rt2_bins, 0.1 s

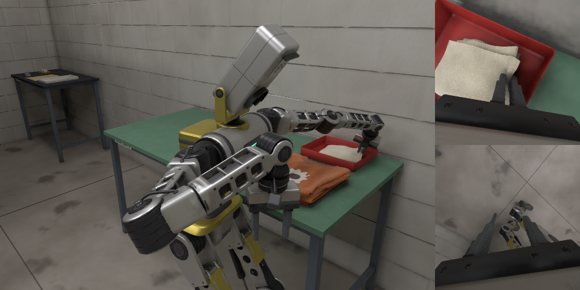R 297 -260 1032, 0 0 -100, -76 -64 0, 59. L 291 813 853, -27 45 -85, 96 8 -26, 9. Base. Camera 563 -862 1506, -52 77 -36, 83 55 -2

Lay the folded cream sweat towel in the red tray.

0 128 128 128 128 128 128 117 128 128 123 129 128 128 243 128 128 128
